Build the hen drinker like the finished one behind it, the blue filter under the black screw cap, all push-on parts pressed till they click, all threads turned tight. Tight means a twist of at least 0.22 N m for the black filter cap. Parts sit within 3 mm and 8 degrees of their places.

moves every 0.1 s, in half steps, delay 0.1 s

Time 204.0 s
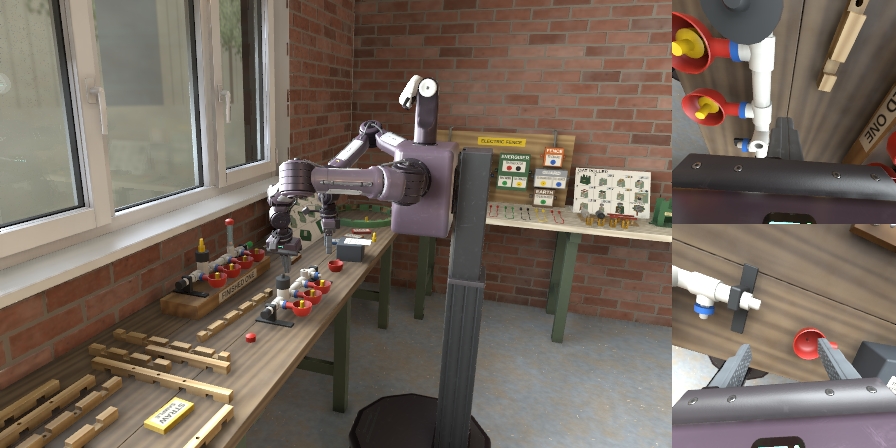C516 R495653686500600500482500598082e539544732 L460656634509597524405501531000e477559552

R519518523500410500500e515522518
R518522522500410500500e515526518
R518524522500408500500e514528517
R517526520500410500500e515538518
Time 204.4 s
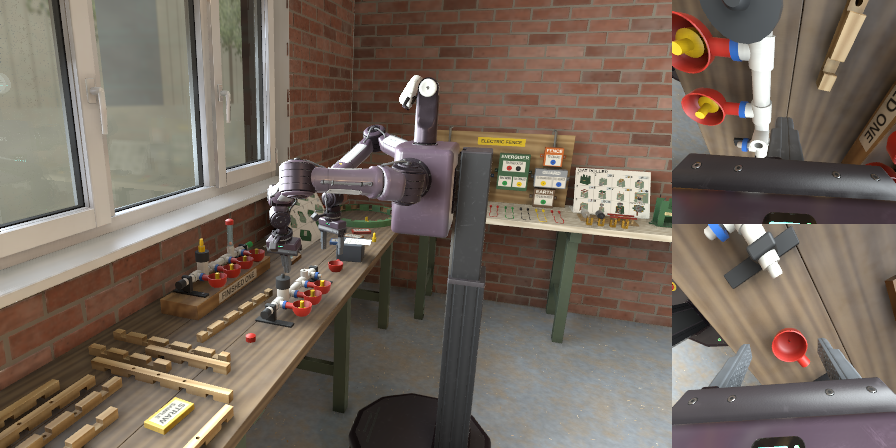C516 R499657692500600500423500564082e544549737 L460656634509597524405501532000e477559552

R515524518500416500500e519542520
R516520516500432500500
R510512509500452500500
R505506506501472502500
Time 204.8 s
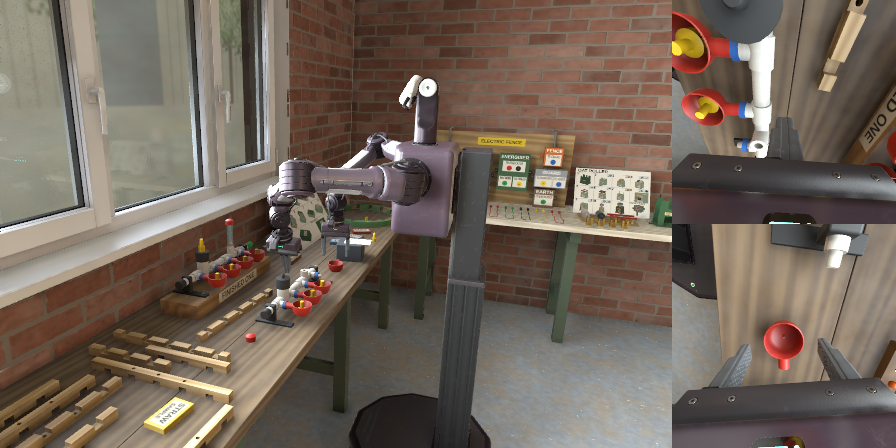C516 R503663696501600500400501507082e548556741 L460656634509597524405501532000e477559552

hold
R502498499500498500500
hold
hold
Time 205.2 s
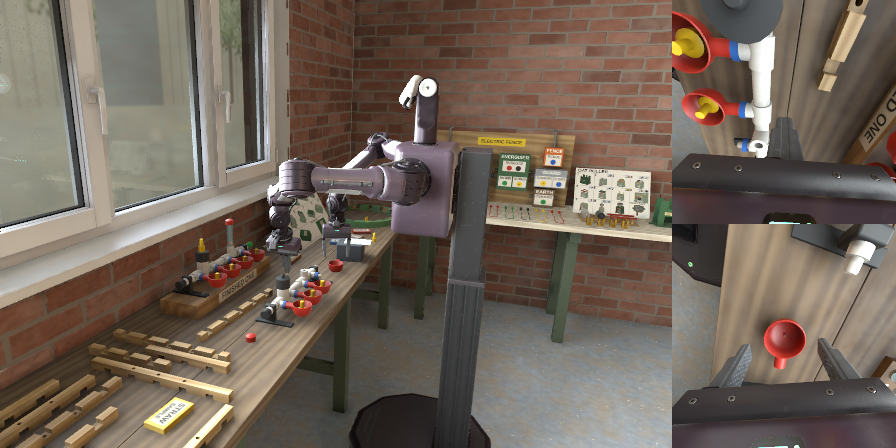C516 R503663697500600500400500495082e548556742 L460656634509597524405501531000e477559552

hold
hold
R500498497
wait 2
R502498499
hold
R502502499
R501524502
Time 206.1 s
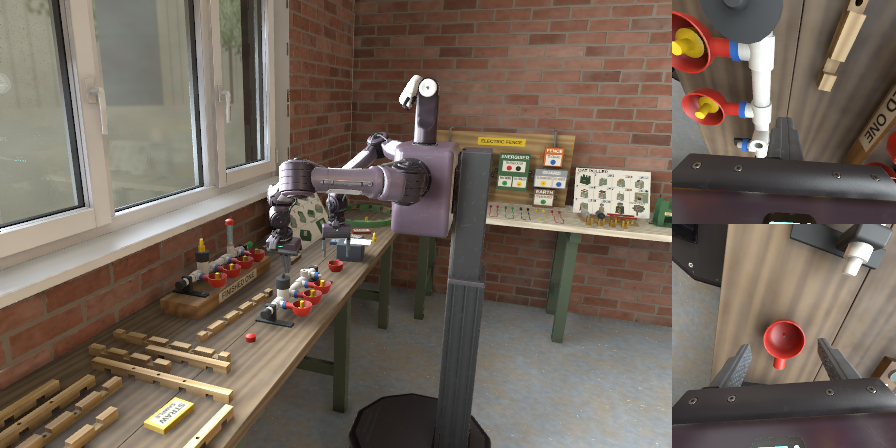C516 R503663697500600500400500495082e548556741 L460656634509597524405501532000e477559552

R502548506e490536498
R501552504e496546501
R501542502500500500460
R503522500500500500460
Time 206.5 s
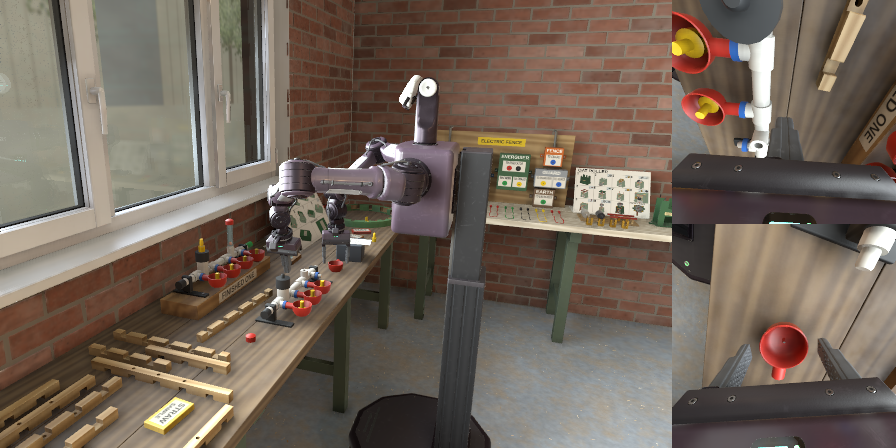C516 R503672698500600500400500495082e547562741 L460656634509597524405501532000e477560552

R502506499501500502460
R503502497501500502460
R503500497500500500460
R502500499500500500490
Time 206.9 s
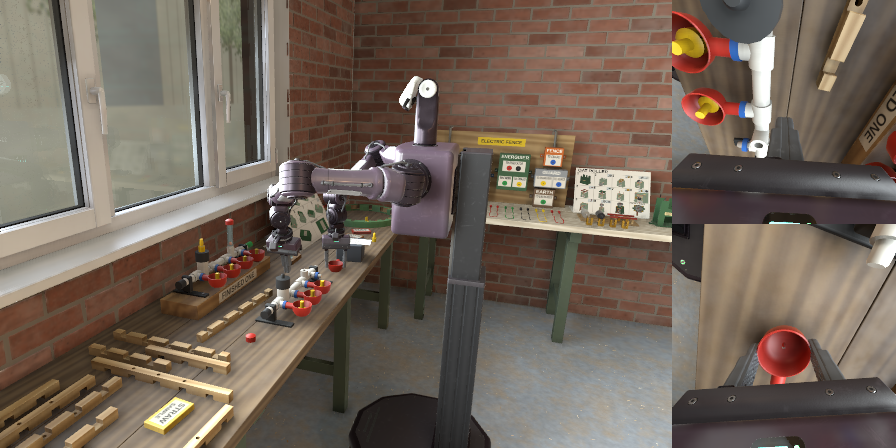C516 R503675698500600500400500495059e546564741 L460656634509597524405501531000e477560552

R502500499500500500490
R502500499500500500490
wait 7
R502474496500510500500 L510488528
R502450490500526500500 L520482559
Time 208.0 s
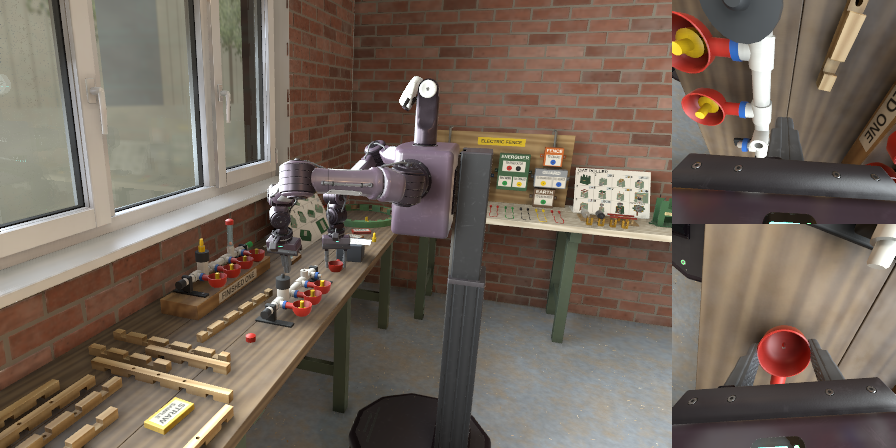C516 R503675698501600501400501496059e546564741 L461656635509597524405501531000e477560552

R502450483500550500500 L529494585
R504460476500572500500 L534516597
R503464472500582500500 L527550582501500502500e494532583
R503464469500586500500 L518574553e500538565
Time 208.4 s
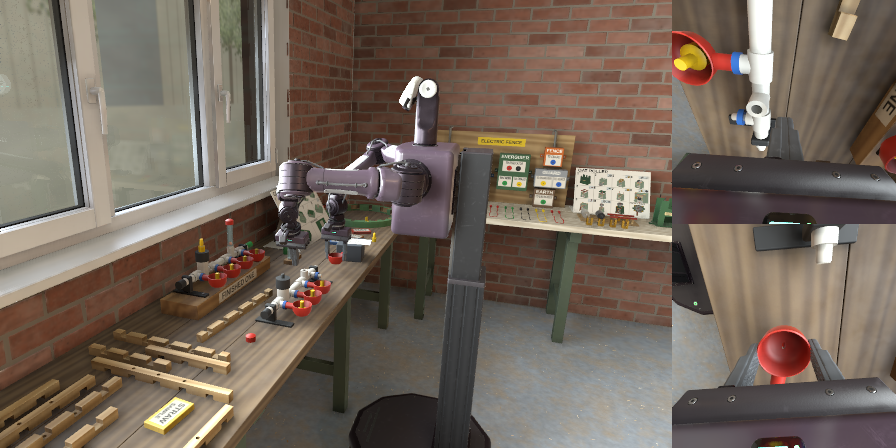C516 R503664693500600500408500538059e548562742 L467657654509597524405501532000e475562567

R503464466500588500500 L512566529e502542546
R505466465500586500500 L507544515e503528529
R505468465500586500500e480488485 L504520505e502514514
R503472463500588500500e475476482 L502504499
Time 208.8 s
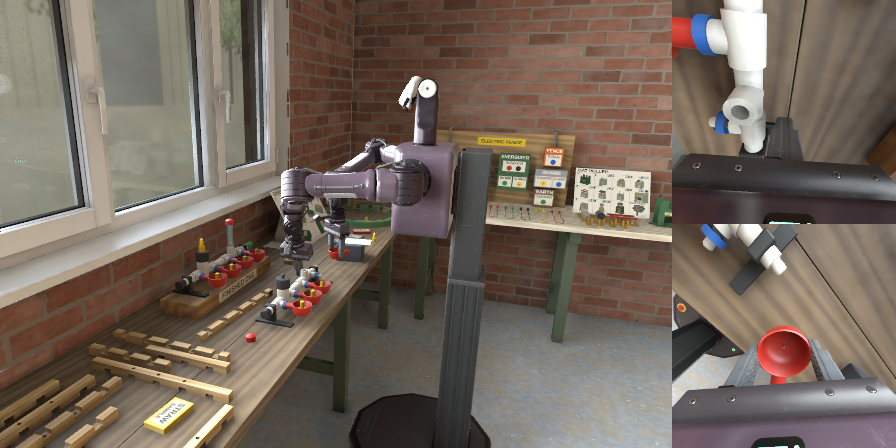C516 R503657686500600499451501587059e546562741 L469670661508597524405500532000e475569577

R502478462500588500500e472478479
R502484459500586500500e469480472
R504490458502586499500e468492474 L502500496500502500500
R504492455500588500500e467494470
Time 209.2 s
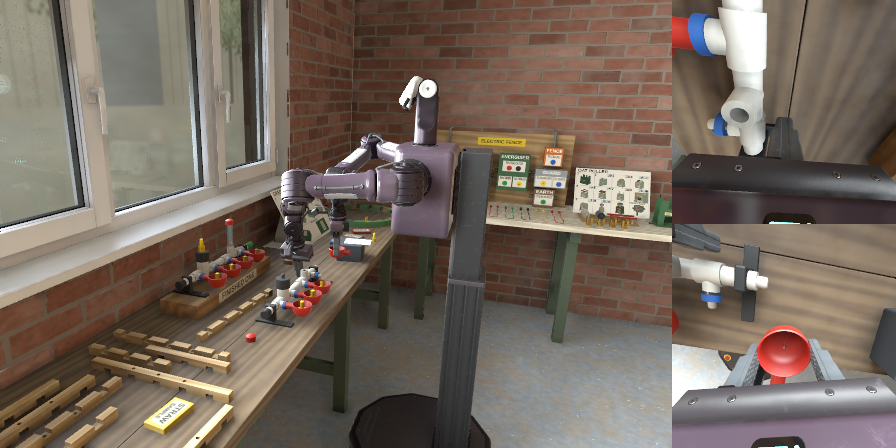C516 R504653678500600500516500599059e540556737 L469670661508597525405500532000e475570577

R504496452500588500500e465488467
R504498452500586500500
R503498453500586500500e468498467 L502498499
R503500453500588500500e466496463
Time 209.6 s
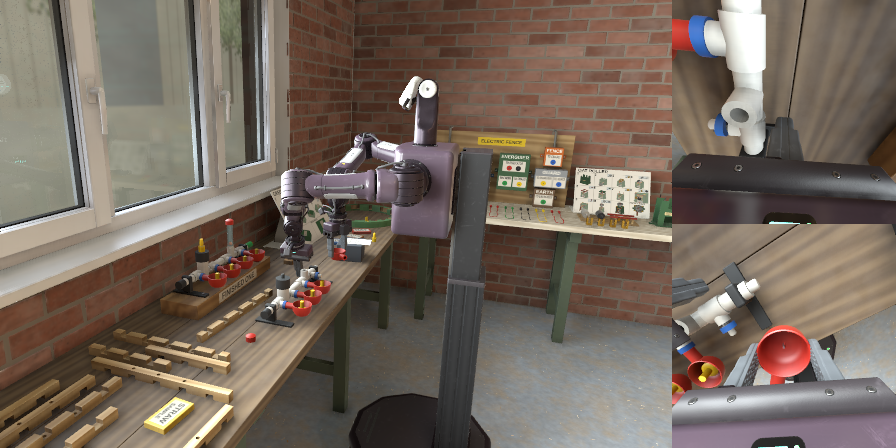C516 R504652668500600500574500568059e533555730 L469670661508597524405500532000e475570577

R503500453500588500500e470506467
R506500454500586500500e472504466
R504498455500586500500e473494465
R503500456500588500500e475506466
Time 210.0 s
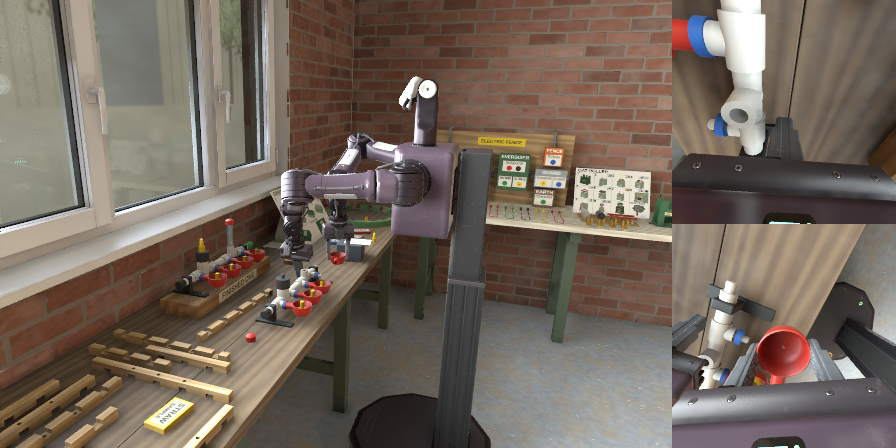C516 R504652658500600500600500508059e526555723 L469670661508597524405500532000e475570577

R504508461500588500500e477512470
R504514468500586500500e480506470
R504522476500588500500e485514479
R504528483500588500500e490534488
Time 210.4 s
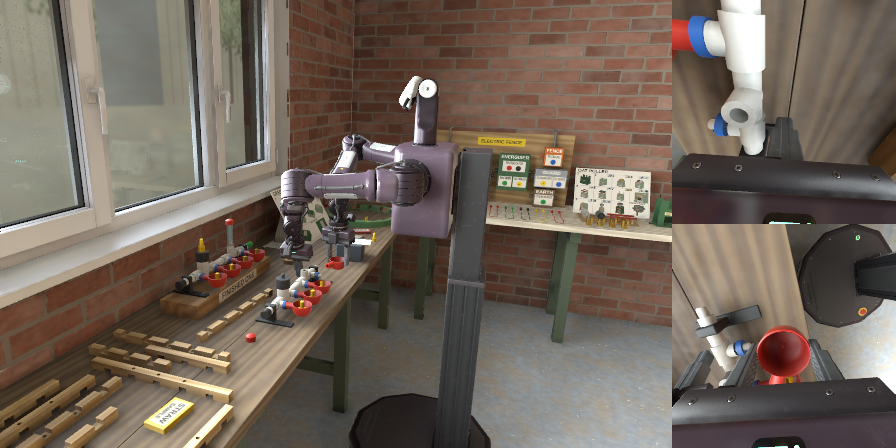C516 R504655650500600500583500444059e521556715 L469670661508597525405500532000e475570577

R502534490500586503500e493540495
R502540496500586503500
R502540499500580500500
R503538500500572500500
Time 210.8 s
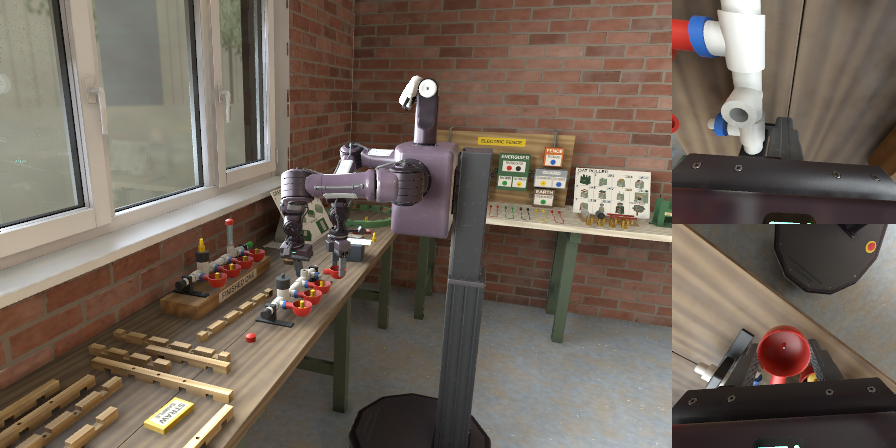C516 R505663648500600500530500405059e519564713 L469670661508597525405500532000e475569577

R503528500500556500500
R503516500500536500500
R500506500500516500500
R502502499500504500500
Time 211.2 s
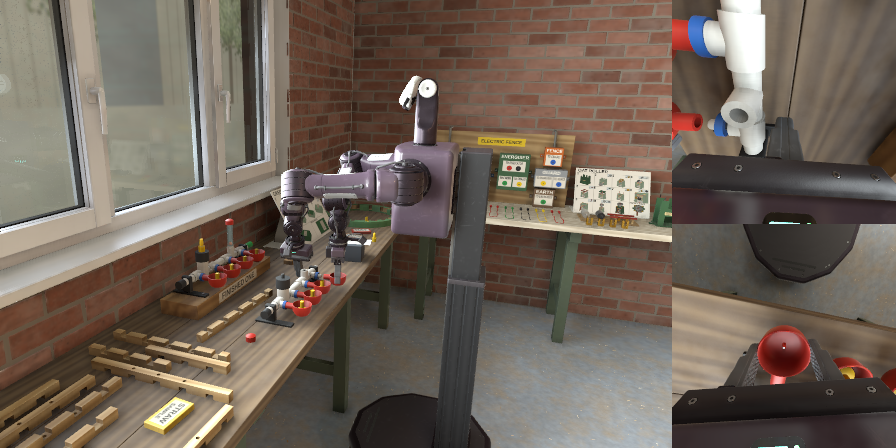C516 R505669648500600500494500400059e519572714 L469670661508597525405500532000e475569577

hold
hold
R488498505500500503500e499490498 L513500497
R476498509500502503500 L520500493
R475498510 L516498494
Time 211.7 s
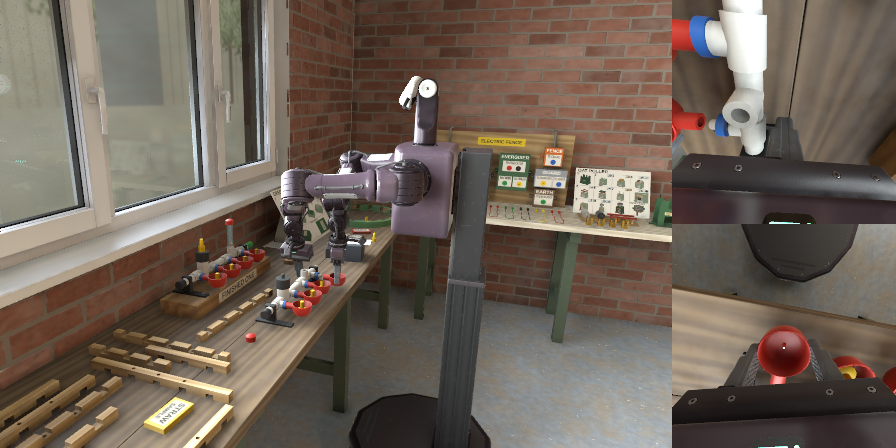C516 R503669648499600500493500400059e519571714 L470670660508597525405500532000e475570577

R478498508
R487498503
hold
hold
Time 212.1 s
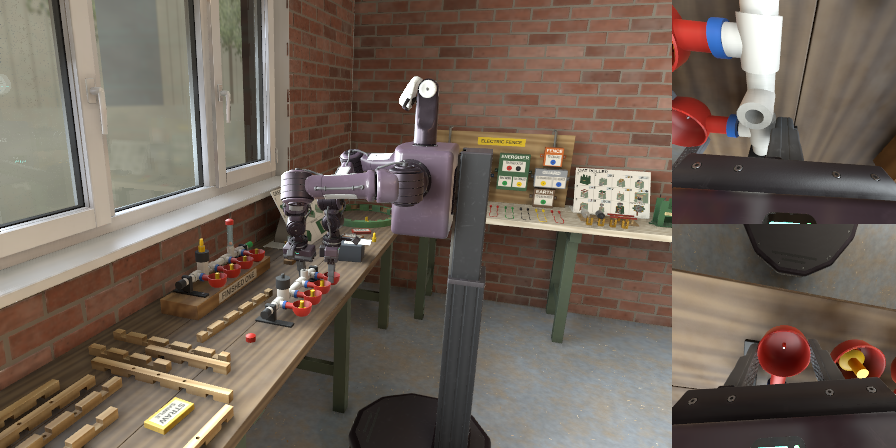C516 R499669650499600500492500400059e519570714 L472670660508597525405500532000e475570576

hold
hold
L502500499e502512496
Le502532493
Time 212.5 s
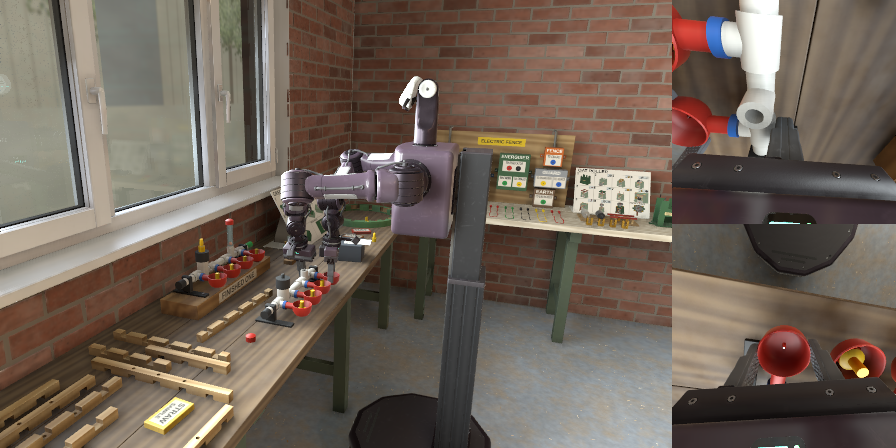C516 R499669650499600500492500400059e519570714 L472670660508597525405500532000e475570576

Le504544492
Le507548489
Le508546491
Le509544495
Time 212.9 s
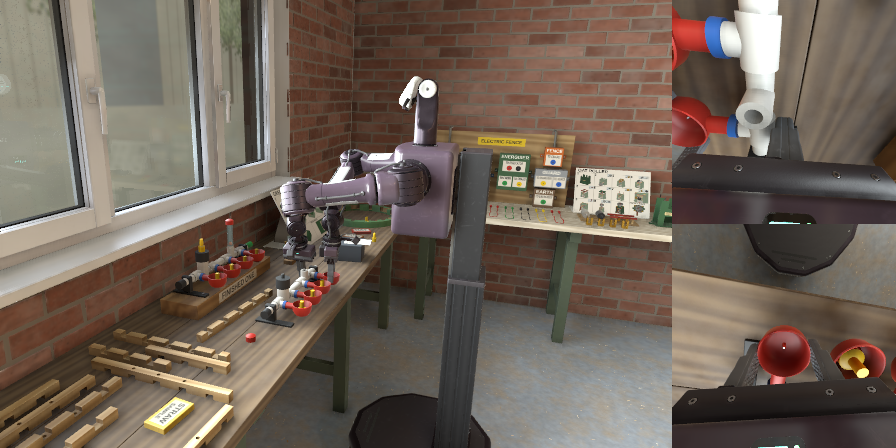C516 R499669650499600500492500400059e519570714 L472670660508597525405500532000e476580573

R496498501 L507498496e508536494
R485498504 L518498493
R478498508 L525498492
R471498509 L532498492
